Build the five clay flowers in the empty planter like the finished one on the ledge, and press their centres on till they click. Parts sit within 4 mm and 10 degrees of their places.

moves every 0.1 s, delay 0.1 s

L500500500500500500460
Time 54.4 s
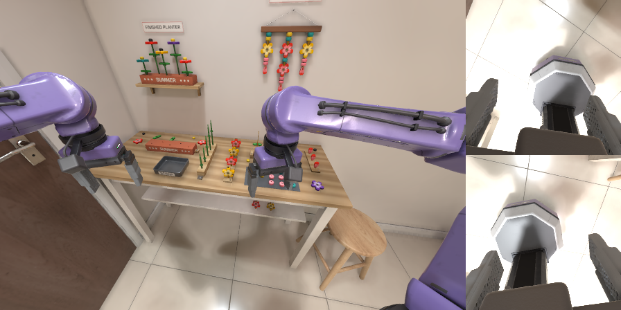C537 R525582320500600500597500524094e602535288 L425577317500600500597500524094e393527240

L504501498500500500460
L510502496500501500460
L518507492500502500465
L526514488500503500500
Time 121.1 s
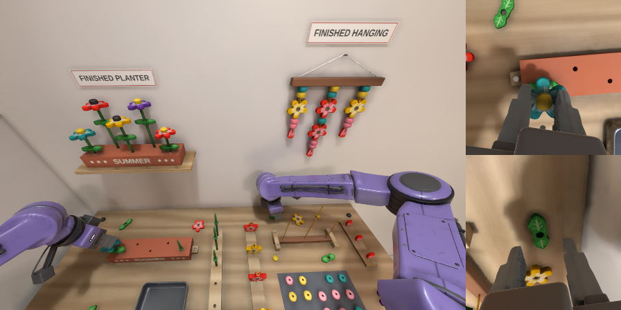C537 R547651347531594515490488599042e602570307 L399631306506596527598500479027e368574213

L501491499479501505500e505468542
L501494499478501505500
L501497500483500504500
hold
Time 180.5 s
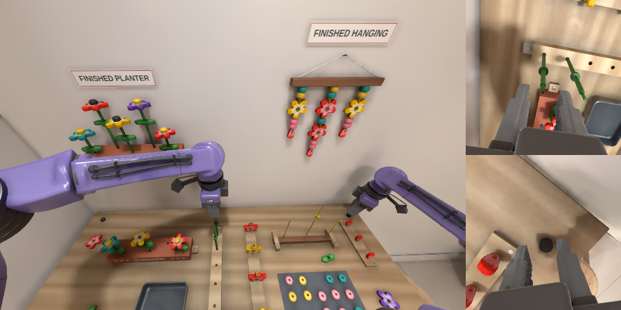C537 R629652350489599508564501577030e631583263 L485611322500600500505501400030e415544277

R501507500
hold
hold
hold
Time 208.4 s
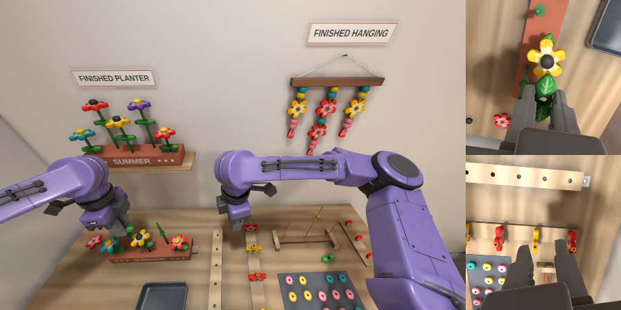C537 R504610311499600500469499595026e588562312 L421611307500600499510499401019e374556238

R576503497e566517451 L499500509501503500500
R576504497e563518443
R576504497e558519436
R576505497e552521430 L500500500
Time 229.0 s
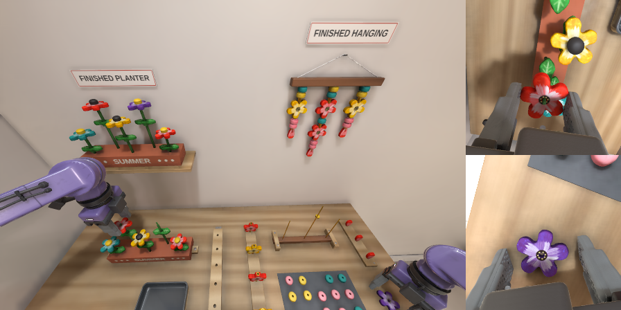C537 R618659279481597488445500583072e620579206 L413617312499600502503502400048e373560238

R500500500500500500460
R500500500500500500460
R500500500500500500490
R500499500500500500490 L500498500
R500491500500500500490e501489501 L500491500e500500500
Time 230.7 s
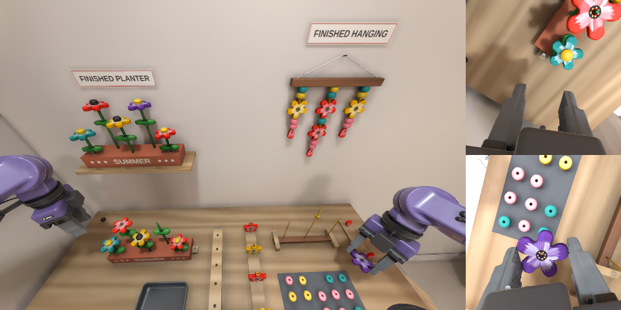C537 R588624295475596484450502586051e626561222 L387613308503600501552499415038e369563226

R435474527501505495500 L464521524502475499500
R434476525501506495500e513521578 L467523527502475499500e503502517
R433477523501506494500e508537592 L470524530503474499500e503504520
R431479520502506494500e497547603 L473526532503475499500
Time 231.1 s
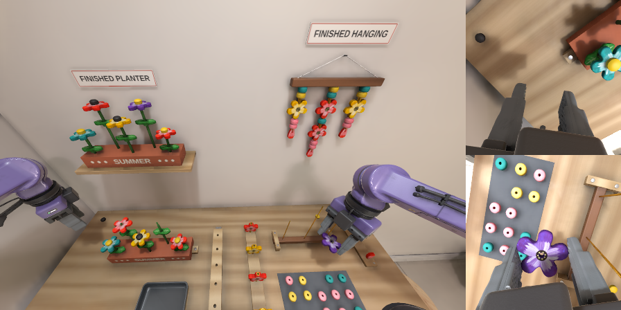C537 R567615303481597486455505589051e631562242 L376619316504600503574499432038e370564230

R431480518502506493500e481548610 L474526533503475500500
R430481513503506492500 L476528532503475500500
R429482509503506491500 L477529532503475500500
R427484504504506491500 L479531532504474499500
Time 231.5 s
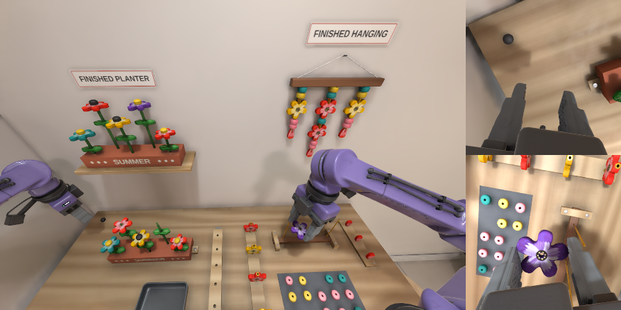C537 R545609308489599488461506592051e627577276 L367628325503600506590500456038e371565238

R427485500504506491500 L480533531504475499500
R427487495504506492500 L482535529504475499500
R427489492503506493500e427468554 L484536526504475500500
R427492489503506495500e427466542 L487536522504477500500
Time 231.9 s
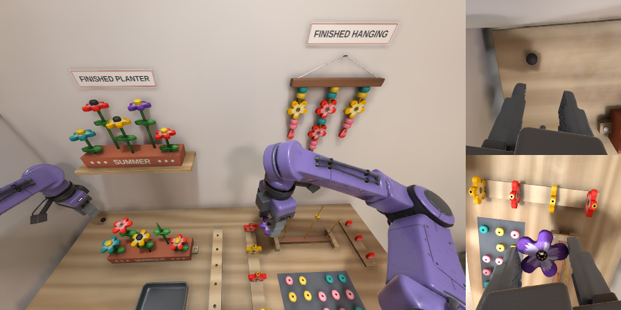C537 R522605308498600493468506594051e605579304 L360639335502599510598500482038e375567247

R427494487503506496500e426472534 L491534517503480500500
R427495486503506498500e424479526 L494530511502486500500
R426497486503506499500e423484519 L497524507
R426499488502506500500e424485511 L499516503
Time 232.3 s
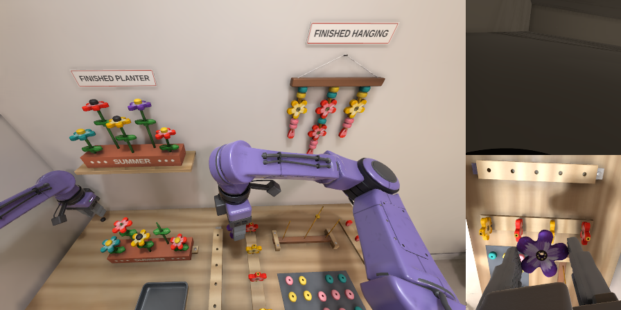C537 R499602304503600496474504596051e581569317 L357649340500599513600500503038e378571254

R425501490502506501500e425490505
R424502495502506504500e431500501
R423504500501506508500e437511498
R423506507500506512500e444521496
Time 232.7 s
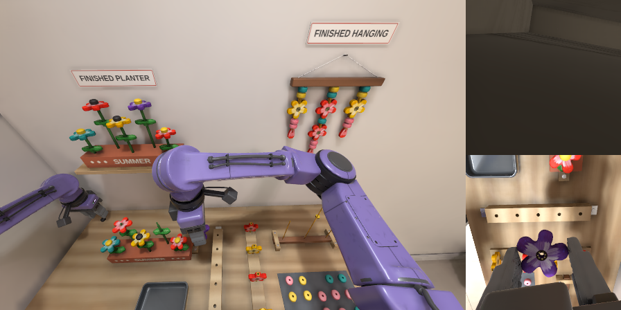C537 R475602301503600499480502598051e557565319 L357652341499599514600500505038e378573256

R424508514499506514500e448526493
R427510521499506514500e453528491
R430511525499506514500e458527489
R439512526499506513500e464526489
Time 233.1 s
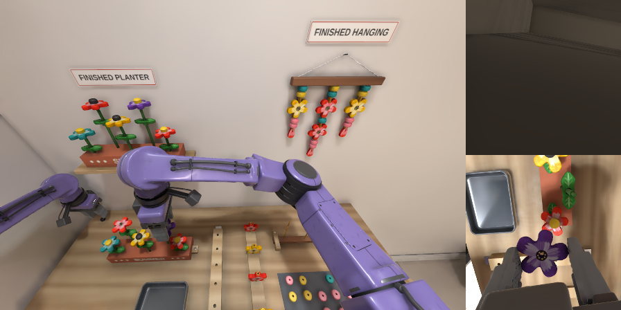C537 R451604304491600498486500599051e539570317 L357652341499599514600500505038e378573256

R450513525499505511500e471521489
R466513520500504508500e482518492
R479511515500503506500e489514495 Le499503499
R489508509
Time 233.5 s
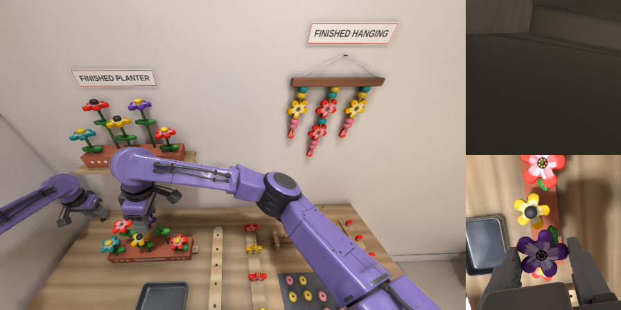C537 R436608311480598498491500600051e528577313 L357652341499599514600500505038e378572256

hold
hold
R500500501500500501500
hold
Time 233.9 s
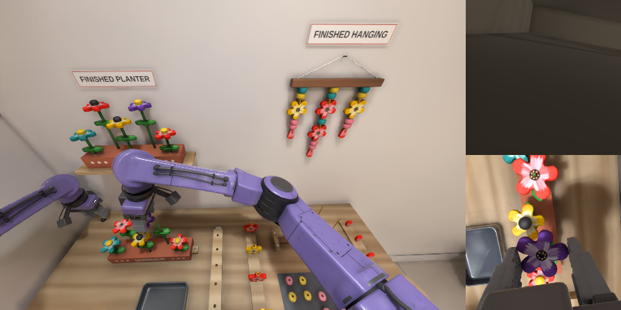C537 R434610313478598498492500600051e526580312 L357652341499599514600500505038e378574256

hold
R509502501
R516503502
R521505503
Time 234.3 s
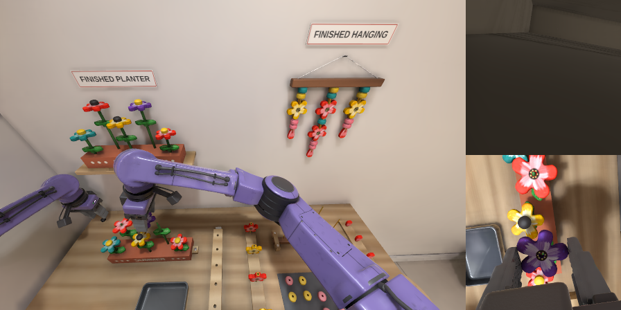C537 R435611313477597499492500600051e527580313 L357652341499599514600500505038e378574256

R519506503500500499500
R513506502
R507506500
R502506500e502508500
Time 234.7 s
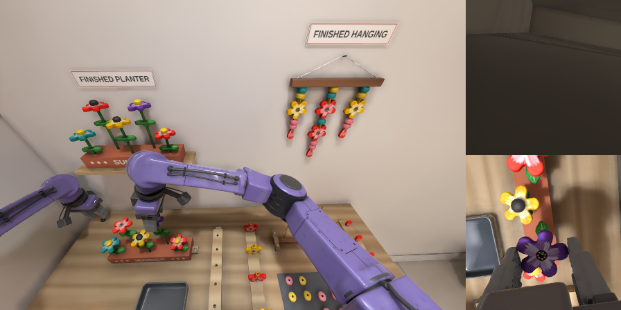C537 R440612314478598499492500600051e533581315 L357652341499599514600500505038e378574255

R501507500e501507500
Re501505500
hold
hold
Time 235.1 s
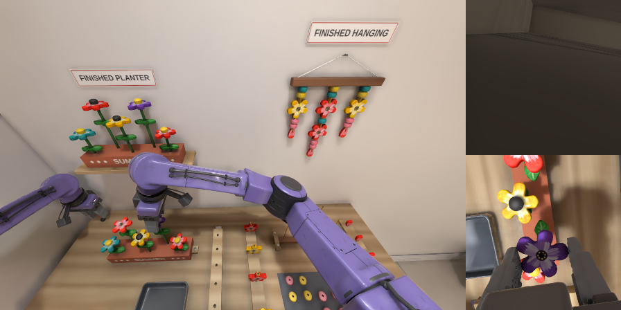C537 R441614314478598499492500600051e533583315 L357652341499599514600500505038e378573255

R500500499
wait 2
R500505500 L500505500
R501509500 L500511500
R501511500 L500517501
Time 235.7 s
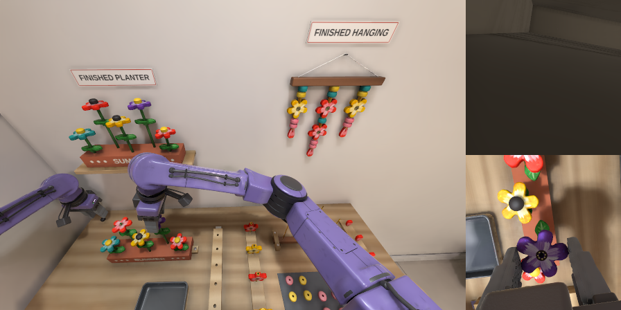C537 R441614314478598499492500600051e533583315 L357652341499599514600500505038e378573255

R501508500 L500519501
L500516501
L500511500
hold
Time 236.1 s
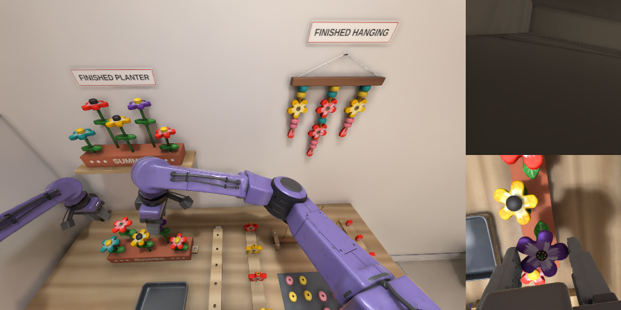C537 R441617314478598499492500600051e534584315 L357657341499599513600500505038e379576257

L501502500
hold
R500500500500500500513 L501501500500499500462
hold
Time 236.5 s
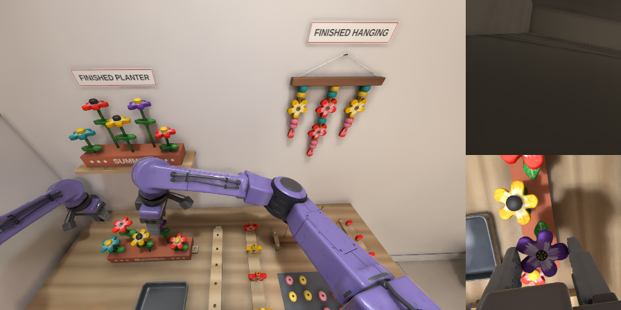C537 R441617314478598499492500600051e534584315 L357659341499599514600500505038e379576257

hold
hold
R500498500 L500498500
R500491500e499499499 L500491499
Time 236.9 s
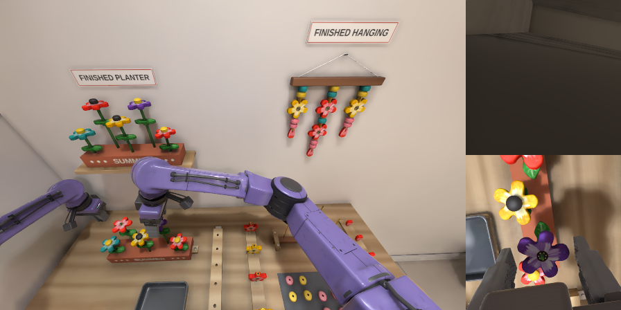C537 R441617314478598499492500600064e534584315 L357659341499599514600500505016e379576257

R502483500500501500500 L501481498
R511478499500505500500 L502466495
R524478498500509500500 L505453490
R541480498500515500500e538484512 L511445479e485474466
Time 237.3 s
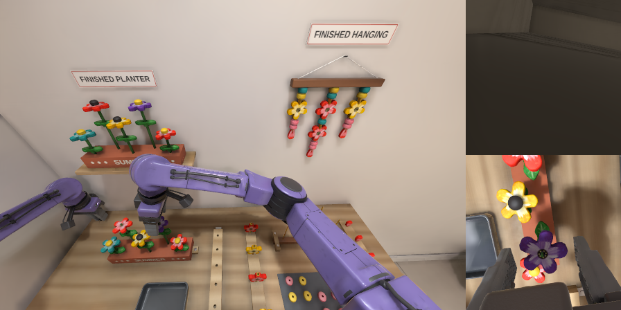C537 R441614314478598499493500600064e534583315 L357655341499599514600500506016e378574256

R556484498500519499474e551485512 L518443468e481478453
R567487498500522499500e561485510 L524448457e480483445
R572490499500524499500 L529453450
R575493501499524499500e571486501 L534460445499501499500
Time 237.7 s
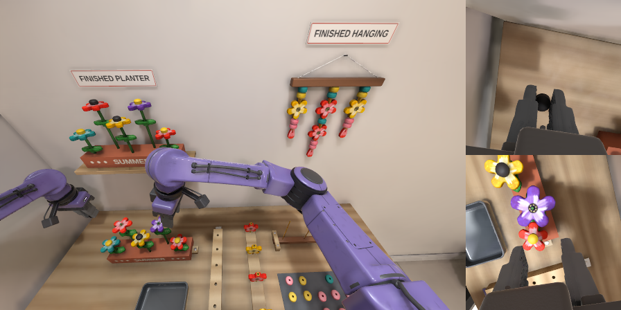C537 R456608314478598503512499599038e548578319 L362638332499599514600500506016e373566243

R576496502499525498500e571486495 L539466444
R577498504499525498500e572488489 L544469447498501499500
R577499506499525498500e571489483 L549470452
R577500507499525498500e572492477 L555469461
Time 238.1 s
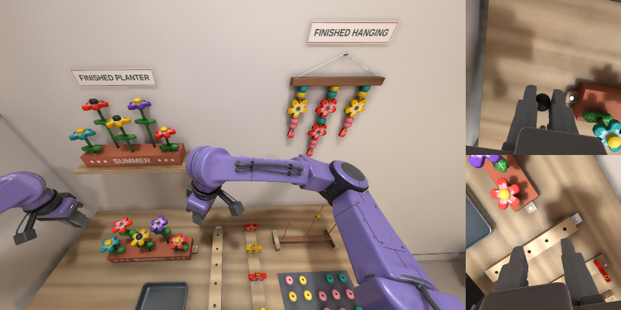C537 R480605315480598509538499592038e571573319 L373625316499599514600500505016e369566224

R577501508499525498500e571495471 L560468472
R576502509499525499500e568499465 L564470489
R576503511499525499500e565500459 L565473504
R576504513499525499500e561503454 L561480517500500500500
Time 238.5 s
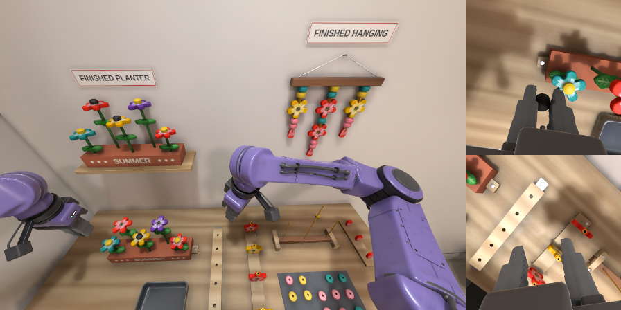C537 R504606318484598513562499579038e594572312 L391615306499599514600500505016e368567218

R576505514499526499500e557504449 L553487524
R575506515499526499500e550506447 L540494524
R575506516499526499500 L528499520
R574507517498525499500 L515501513
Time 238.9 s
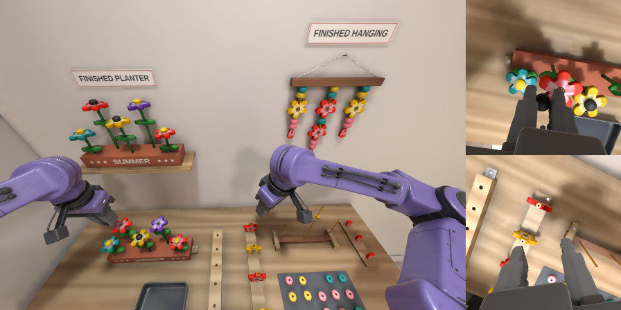C537 R528607322489598516581500559038e614573296 L409610312499599513600500505016e372556230

R574509519498525499500
R573511521499525499500
R572513523499525499500
R571515525499525499500 L500500500
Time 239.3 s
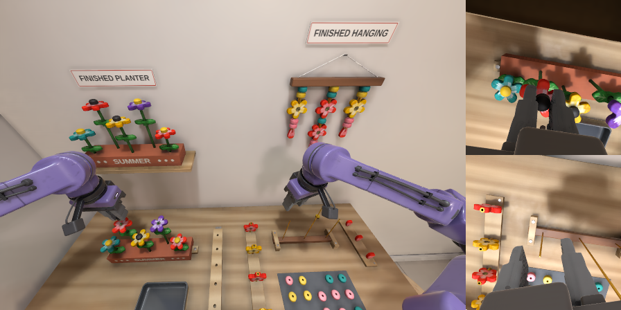C537 R551610328493598517594501534038e626575279 L413610316499599514600500505016e373554234

R569519527499525499500
R566525529499525499500
R563532529499525499500
R556542527499525499500
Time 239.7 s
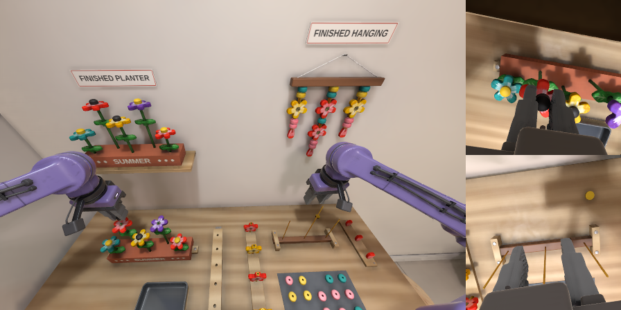C537 R573615337498599517600501507038e630577268 L413610316499599514600500505016e373554234

R549550525499525499500
R539558520499525500500
R530563516499524500500
R520561511500522500500
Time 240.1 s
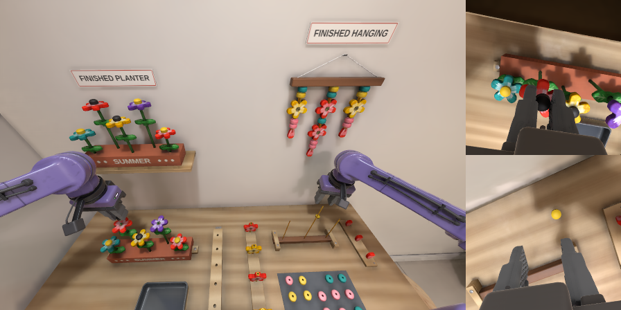C537 R589630345503599514598500480038e630578265 L413610316499599514600500505016e373554234

R512554506500519500500
R506541503500514500500
R502529501500510500500
R500516500
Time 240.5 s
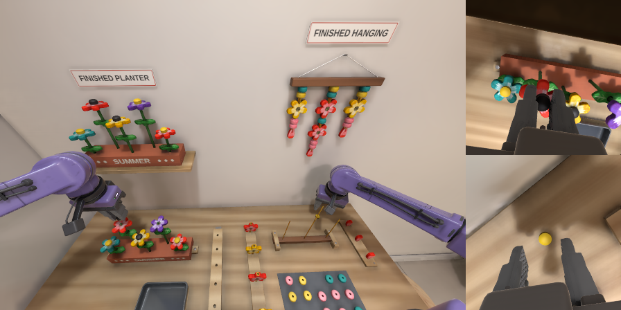C537 R594648348505599512591500458038e630579268 L413610316499599514600500505016e373554234

hold
hold
R500501500
hold
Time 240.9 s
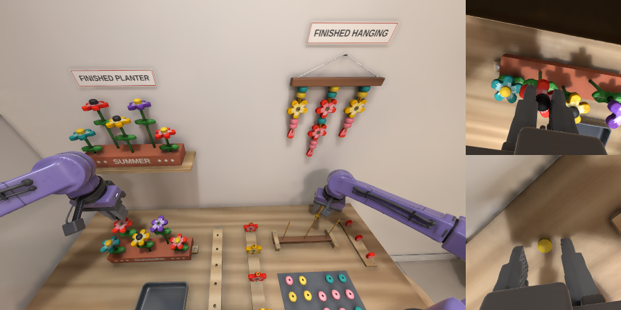C537 R594652348506599512589500454038e629579269 L413610316499599514600500505016e373554234

hold
L500502497
L500503494
L500505492
L500505493
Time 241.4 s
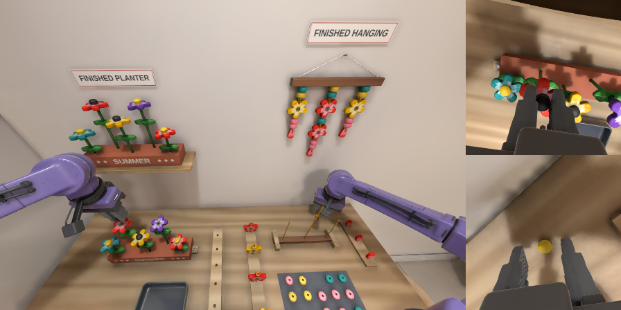C537 R594652348506599512589500454038e629579269 L413611315499599514600500505016e373554233

L500505495
L500505497
L500506499
L500507500
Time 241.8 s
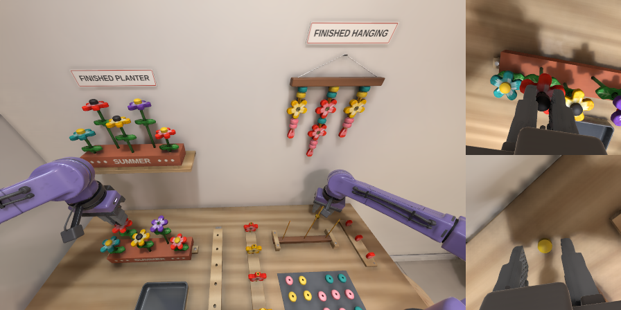C537 R594652348506599512589500454038e629579269 L413612313499599514600500505016e373555232

L500506500
hold
hold
hold
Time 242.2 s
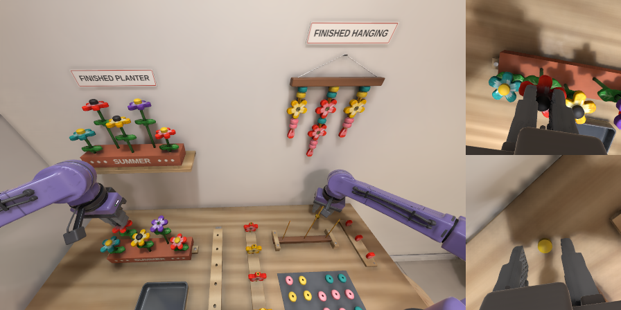C537 R594652348506599512589500454038e629579269 L413614313499599514600500505016e372556232

hold
L497499497
L496499494
L496500494
L497500496500500500511
L499500498
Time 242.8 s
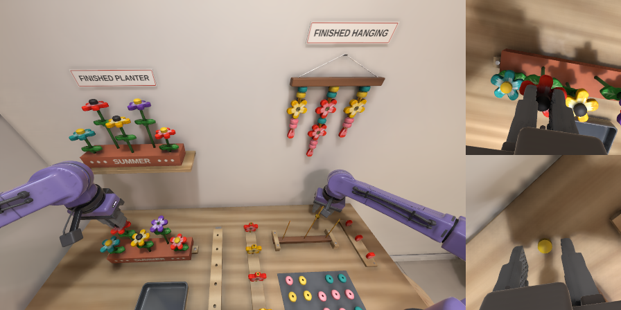C537 R594652348506599512589500454038e629579269 L412614312500599514600500505016e372557231

hold
hold
L500499500
L500494500497500500500
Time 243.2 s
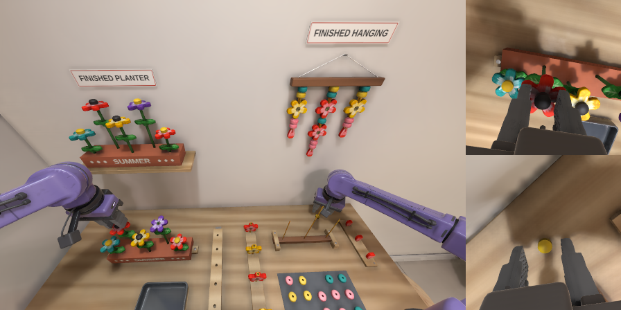C537 R594652348506599512589500454038e629579269 L412614311499599514600500505027e372557230

L500489501493500500500
L501490502489500500500
L501494503488500500500
L501498502
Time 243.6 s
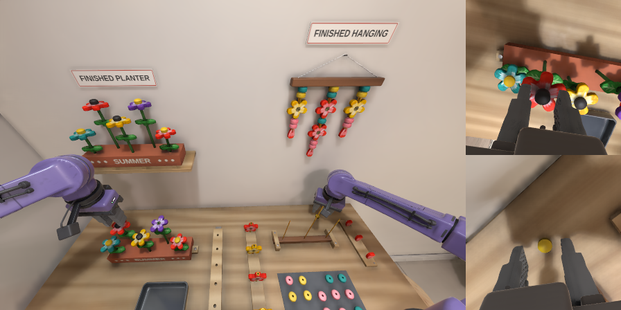C537 R594652348506599512589500454038e629579269 L412611312500600506600500505027e373554233

hold
hold
L500499499499500500473
hold
